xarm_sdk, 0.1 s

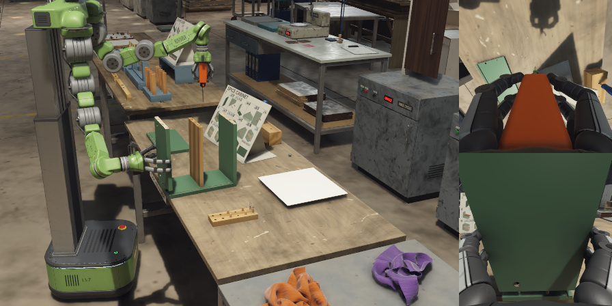R 451 -510 152, 94 34 0, 34 -94 0, 126, tips 19 -85 139, 18 86 139, -18 86 139, -18 -86 138. L 622 198 294, 0 0 -100, 100 3 0, 35, tips 19 25 145, 18 -26 146, -18 -25 146, -18 26 146. Base. Camera 598 -2473 988, 6 92 -39, 100 -6 0
right.set_servo_cartesian([451.0, -510.0, 151.8, -16.7, -89.7, -143.7])
right.set_gripper_position(850)
right.move_thumb(18.8, -85.4, 138.8)
right.move_index(18.4, 86.0, 138.5)
right.move_middle(-18.4, 86.0, 138.6)
right.move_ring(-18.4, -85.8, 138.4)
left.set_servo_cartesian([621.8, 197.5, 294.3, 179.9, -0.2, 91.7])
left.set_gripper_position(235)
left.move_thumb(18.7, 24.5, 145.4)
left.move_index(18.4, -26.4, 145.8)
left.move_middle(-18.4, -25.0, 145.6)
left.move_ring(-18.4, 25.5, 146.0)
base.move(0.0, 0.0, 0.0)

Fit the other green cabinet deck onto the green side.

right.set_servo_cartesian([451.2, -509.9, 147.6, -2.3, -89.7, -158.1])
right.move_thumb(18.8, -53.4, 148.8)
right.move_index(18.4, 37.0, 149.5)
right.move_middle(-18.4, 33.0, 149.6)
right.move_ring(-18.4, -33.8, 149.4)
left.set_servo_cartesian([621.6, 197.7, 295.4, 179.9, -0.1, 91.7])
left.set_gripper_position(136)
left.move_thumb(17.9, -6.6, 130.4)
left.move_index(19.4, 17.5, 122.8)
left.move_middle(-17.4, 18.2, 122.6)
left.move_ring(-17.4, -17.5, 124.0)
